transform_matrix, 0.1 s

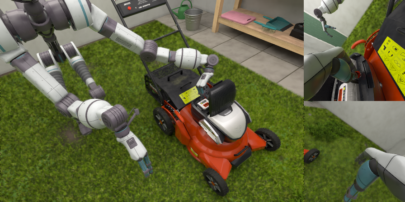R 855 99 551, 0 0 -100, 100 0 0, 119, tips 21 -14 152, 30 130 154, 6 130 155. L 629 749 389, 41 -3 -91, -18 98 -11, 0, tips 19 -49 153, 25 -67 154, 9 -56 79. Camera 1232 -1 1334, -61 32 -72, 54 83 -9
right matrix: -0.001 1.000 0.003 0.855 1.000 0.001 0.004 0.099 0.004 0.003 -1.000 0.551; gripper: 0.119; thumb: 0.021 -0.014 0.152; index: 0.030 0.130 0.154; middle: 0.006 0.130 0.155
left matrix: -0.893 -0.179 0.413 0.629 -0.209 0.977 -0.029 0.749 -0.399 -0.113 -0.910 0.389; gripper: 0.000; thumb: 0.019 -0.049 0.153; index: 0.025 -0.067 0.154; middle: 0.009 -0.056 0.079

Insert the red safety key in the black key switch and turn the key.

right matrix: -0.001 1.000 0.003 0.855 1.000 0.001 0.003 0.099 0.003 0.003 -1.000 0.551
left matrix: -0.893 -0.178 0.414 0.629 -0.210 0.977 -0.033 0.751 -0.399 -0.116 -0.910 0.387; gripper: 0.001; thumb: 0.023 -0.067 0.147; index: 0.027 -0.051 0.148
